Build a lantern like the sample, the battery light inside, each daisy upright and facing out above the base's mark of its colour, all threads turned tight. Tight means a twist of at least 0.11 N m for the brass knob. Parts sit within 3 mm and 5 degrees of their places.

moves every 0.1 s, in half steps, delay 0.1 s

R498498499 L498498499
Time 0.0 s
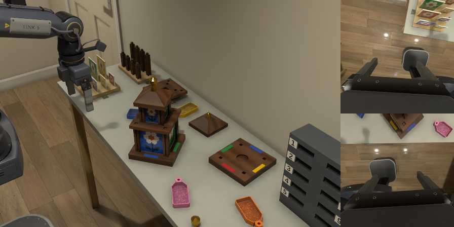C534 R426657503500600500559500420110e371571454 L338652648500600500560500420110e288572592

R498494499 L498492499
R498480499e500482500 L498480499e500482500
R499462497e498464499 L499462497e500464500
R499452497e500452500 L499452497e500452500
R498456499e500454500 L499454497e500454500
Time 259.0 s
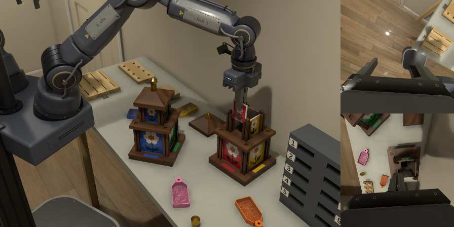C534 R543664499500600500576500565002e474584529 L339641678500600500582500443110e309561609

R496552498
R498544499
R498530499
R497518501e507508508
R498514499e505508507
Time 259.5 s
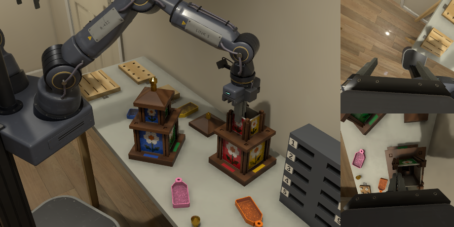C534 R543675499500600500576500565002e477588529 L339641678500600500582500443110e309561609

Re503504504
hold
hold
hold
R498498499
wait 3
R498498499500500500514
hold
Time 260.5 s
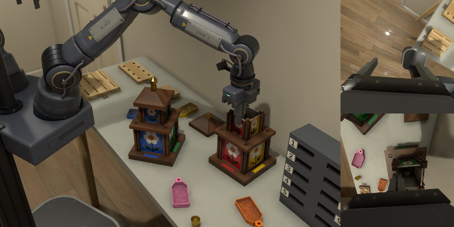C534 R543676499500600500576500565002e477588530 L339641678500600500582500443110e309560609

hold
hold
hold
hold
hold
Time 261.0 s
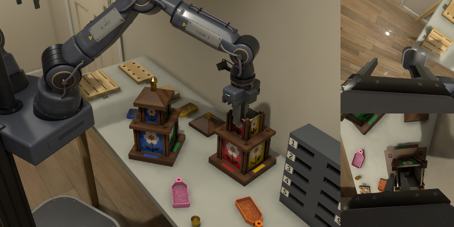C534 R543676499500600500576501565016e477589530 L339641678500600500582500443110e309560609

hold
R496478498
R496454500501500498500
R493424514501504498500
R487414538500510500534
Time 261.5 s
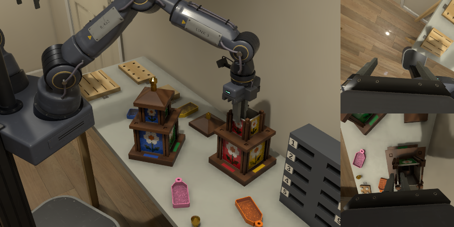C534 R543672499500600500576500565016e476587530 L339641678500600500582500443110e309560609

R475446579500520500500
R464494612500530500500e457466557
R457526631500534500500e460476569
R456536633500534500500e464484569
R459538627500534500500e469492565
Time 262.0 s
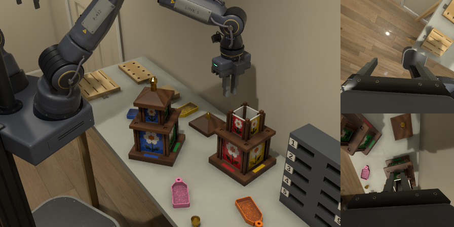C534 R537664521501600500587500549025e466577540 L339641678500600500582500443110e309560609

R459544630502534501500e473502569
R461560617502532501500
R465578606500528500500
R474594577500522500500
R485598546500514500500
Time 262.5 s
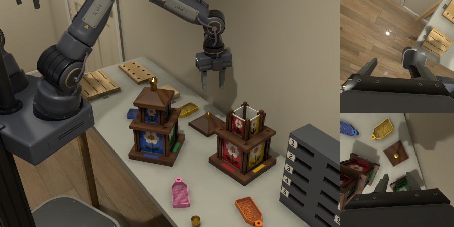C534 R527678552500600500597500522050e460579557 L339641678500600500582500443110e309560609

R493584519e525544529
R497560505503502499500e519534519
R497540501e515522510
R498528499
R498514499
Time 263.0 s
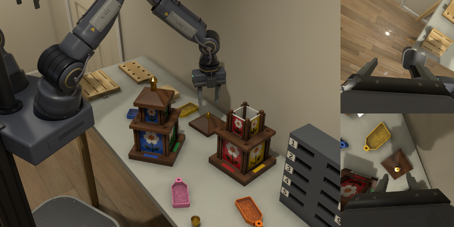C534 R525697558501600500599499516050e465588564 L339641678500600500582500443110e309560609

hold
hold
R499498497
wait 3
R501500498
hold
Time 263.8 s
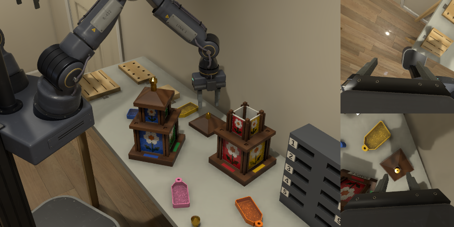C534 R525699558501600500599499516050e466589564 L339641678500600500582500443110e309560609

hold
R498498499
hold
R498506499
R498522499
R498538499499500502500
R499546502
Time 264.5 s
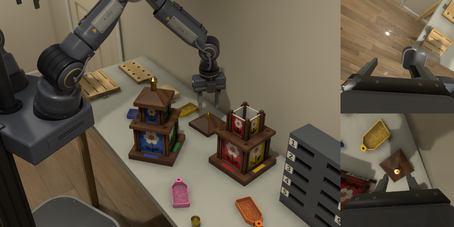C534 R525704558500600500599500516050e468592564 L339641678500600500582500443110e309560609

R500544500
R498536499
R498526499
hold
hold
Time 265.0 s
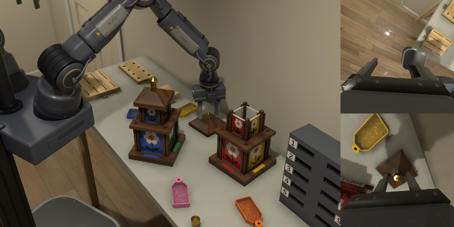C534 R525712558500600500599500516050e471597565 L339641678500600500582500443110e309560609

hold
R498498499500500500460
R498498499500500500460
R498498499500500500460
R498498499500500500464
hold
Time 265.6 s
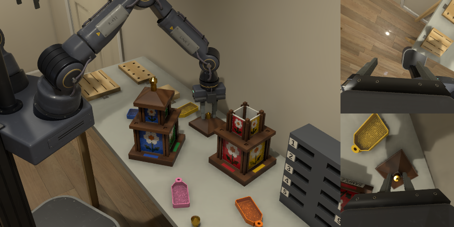C534 R525712558500600500599500516023e471597565 L339641678500600500582500443110e309560609

hold
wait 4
R499478497
R499454497
R501422498e471458496
R501398494e462448491
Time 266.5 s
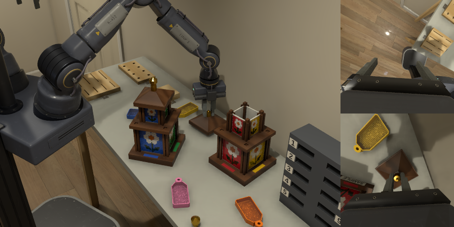C534 R525708558500600500599500516018e470594564 L339641678500600500582500443110e309560609

R504378488e458440481
R508370477e461438471
R514370464e469446464
R520376452500498500500e477456457
R527390435e491470452
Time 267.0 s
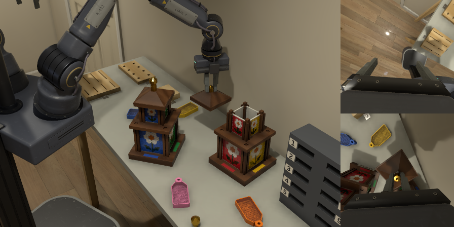C534 R528675553500600500599500516018e459577556 L339641678500600500582500443110e309560609

R534400418e505482451
R542414402e519494451
R545428392e532508451
R548442385e542520450
R548456385501498498500e549530449
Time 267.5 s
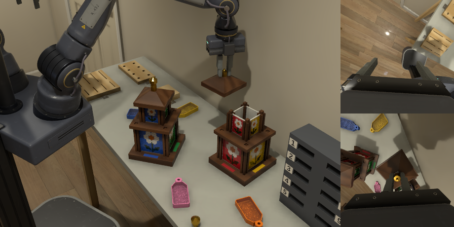C534 R536654533500600500599500517018e462576546 L339641678500600500582500443110e309560609

R549466384
R544480394
R532508422
R518532453
R507540483
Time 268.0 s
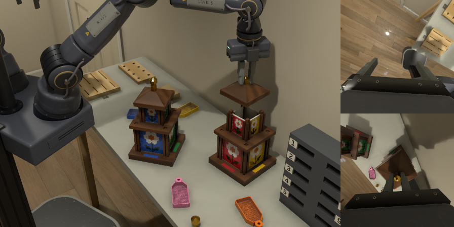C534 R548648506500600500598500518018e474585533 L339641678500600500582500443110e309560609

R500532496
R497524501
R496520500
R496512500
hold
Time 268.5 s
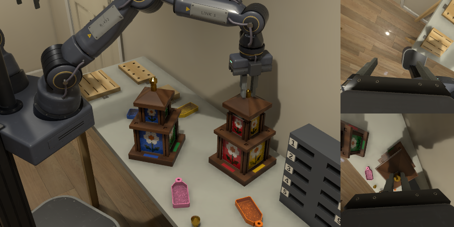C534 R549657504500600500598500518018e477588532 L339641678500600500582500443110e309560609

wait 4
R497496501
hold
hold
R496496498
hold
hold
hold
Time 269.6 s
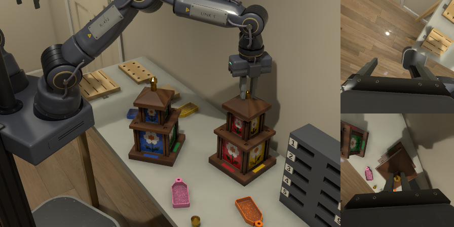C534 R549658504500600500598500518018e476587532 L339641678500600500582500443110e309560609

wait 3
R498500499
R498502499
R498506499
R497506501
R496506500
R496506500
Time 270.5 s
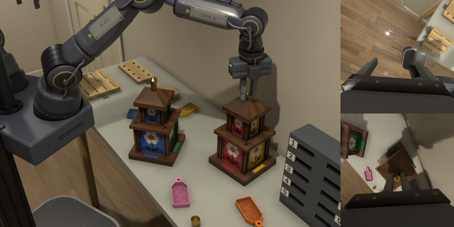C534 R549659504500600500598500518018e477588533 L339641678500600500582500443110e309560609

R498506499
R498506499
R498506499
R496504498
hold
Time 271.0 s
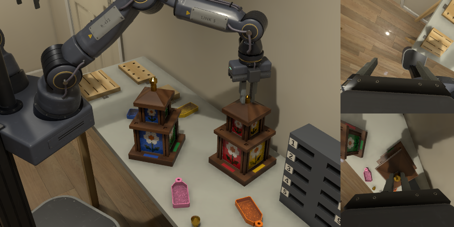C534 R549662504500600500598500518018e477588533 L339641678500600500582500443110e309560609

hold
hold
R498500499500500500516
hold
hold
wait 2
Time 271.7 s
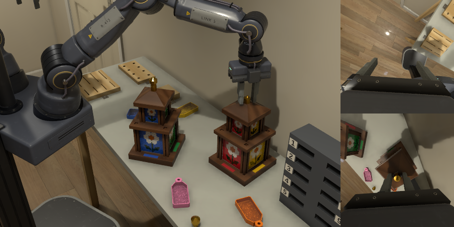C534 R549662504500600500598500518034e477589533 L339641678500600500582500443110e309560609

hold
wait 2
R497478501
R496454498e495492502
R493426492
R484418478500504500526
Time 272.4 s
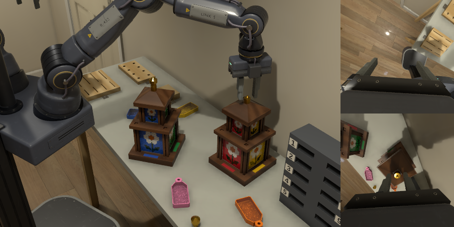C534 R549656504500600500598500518034e477588533 L339641678500600500582500443110e309560609

R464460448500514500500
R445516420500522500500
R438558407500526500500
R440572408500524500500e500500482
R439576410500524500500e510510480
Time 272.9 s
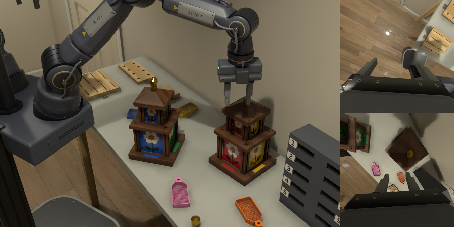C534 R537658486500600500600500501060e472582527 L339641678500600500582500443110e309560609

R437580409499524502500
R439576410500524500500
R438578407500526500500
R440576408500526500500
R440578408500524500500e526542455
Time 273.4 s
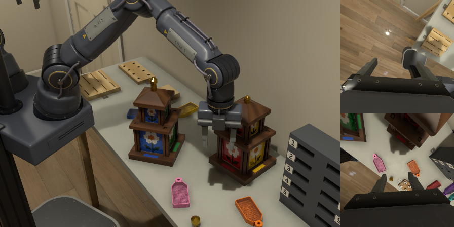C534 R521678462500600500598500478060e477588517 L339641678500600500582500443110e309560609

R440576412500524500500e527548453
R440576412498524499500
R450574427498520499500
R464570448500514500500
R479558471500508500500
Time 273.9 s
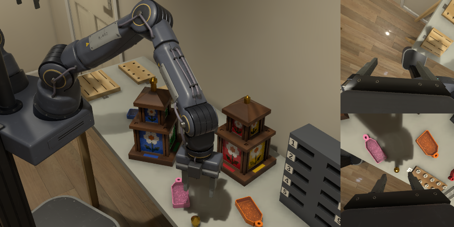C534 R509696444500600500593500462060e481598507 L339641678500600500582500443110e309560609

R490544488
R496532498
R498524499
R498512499
hold
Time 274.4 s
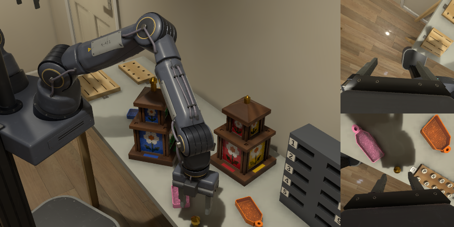C534 R507706441500600500592500460060e484605502 L339641678500600500582500443110e309560609

hold
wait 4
R500516500
R500532500e510526498
R497544501
R498546499
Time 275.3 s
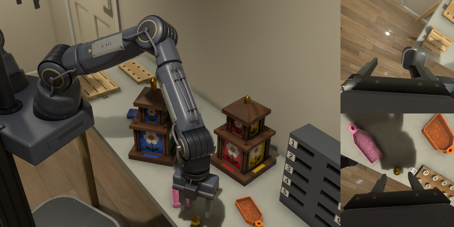C534 R508711441500600500592500460060e485609502 L339641678500600500582500443110e309560609

R498542499
R497534501
R497518501
hold
hold
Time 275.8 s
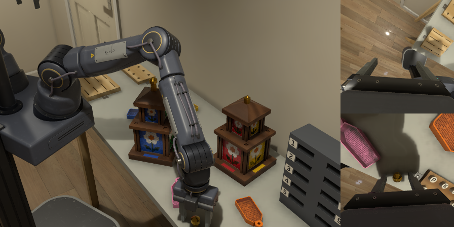C534 R507720441500600500592501460060e486614500 L339641678500600500582500443110e309560609

R498496499500502500460
R498498499500502500460
R498498499500500500460
R498498499500500500463
hold
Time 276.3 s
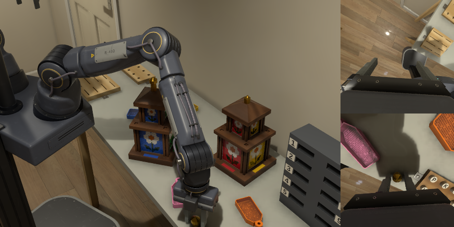C534 R507720441499600500591501459029e486614500 L339641678500600500582500443110e309560609

hold
hold
hold
hold
hold
R497474501
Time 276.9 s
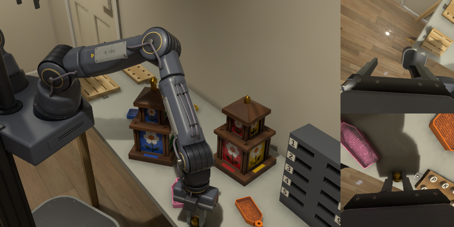C534 R507719441499600500591501459025e486614500 L339641678500600500582500443110e309560609

R499448502501498498500
R504414509501494498500e487446525
R510392519500488500500
R524378540500474500500
R534378556500462500500
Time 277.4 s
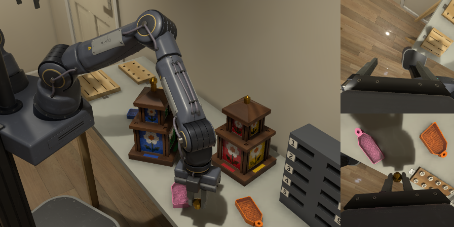C534 R509701444500600500594500465025e484604504 L339641678500600500582500443110e309560609

R548386577500450500500
R557400590500442500500e470442554
R561412595500438500500e473454551
R563414596500436500500
R563412596500436500500
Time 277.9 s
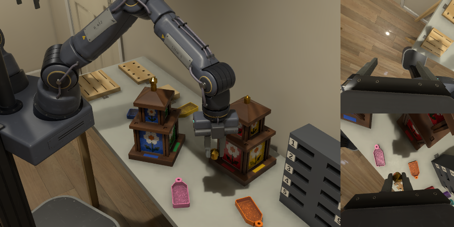C534 R523675465500600500599500512025e475586517 L339641678500600500582500443110e309560609

R562414598502436501500
R562414598502436501500
R561414595500436500500e497496523
R561414595501436498500e504504522
R555424589500442500500
